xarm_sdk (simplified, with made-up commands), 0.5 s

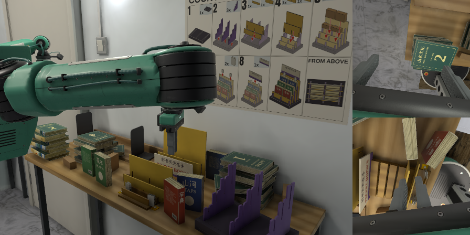R 466 -345 970, -1 1 -100, -89 -46 1, 15. L 442 490 1096, 1 0 -100, 0 -100 0, 110. Base. Camera -147 -945 1283, 70 67 -24, 69 -73 -1
right.set_servo_cartesian([465.7, -345.1, 969.8, 179.6, 0.5, -62.7])
right.set_gripper_position(114)
left.set_servo_cartesian([442.3, 490.3, 1096.1, 180.0, -0.5, 0.0])
left.set_gripper_position(850)
base.move(0.0, 0.0, 0.0)

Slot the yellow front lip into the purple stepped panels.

right.set_servo_cartesian([436.8, -277.1, 933.4, 179.3, 0.7, -86.4])
left.set_servo_cartesian([442.2, 490.3, 1096.0, 180.0, -0.5, 0.0])
base.move(0.1, -0.1, 0.0)
